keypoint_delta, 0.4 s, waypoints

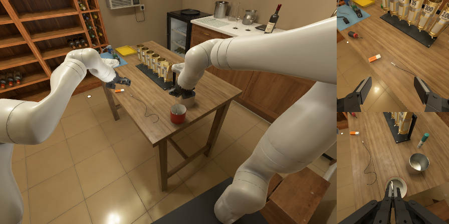R 48 452 584, -17 84 51, 95 0 32, 1. L -268 488 727, 11 76 64, 98 0 -18, 85. Camera 650, 0 70 71, 100 0 0

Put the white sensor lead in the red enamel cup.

R496519463506503498497503495 L501500500499500500499500500
